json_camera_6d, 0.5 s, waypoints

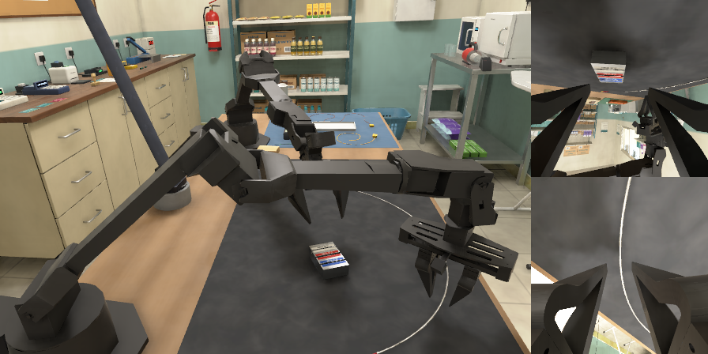R 277 182 571, 4 89 45, -75 -27 61, 28. L 119 75 724, 20 90 -40, 97 -14 19, 66. Camera 450, -4 -91 -42
{"right": {"position": [0.277, 0.182, 0.571], "rotation": [-0.663, 0.362, -0.655, -0.748, -0.271, 0.606], "gripper": 0.028}, "left": {"position": [0.119, 0.075, 0.724], "rotation": [-0.111, 0.424, 0.899, 0.973, -0.139, 0.186], "gripper": 0.066}}

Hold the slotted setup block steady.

{"right": {"position": [0.278, 0.182, 0.571], "rotation": [-0.663, 0.363, -0.655, -0.747, -0.271, 0.607], "gripper": 0.028}, "left": {"position": [0.119, 0.095, 0.727], "rotation": [-0.112, 0.418, 0.901, 0.974, -0.135, 0.183], "gripper": 0.066}}
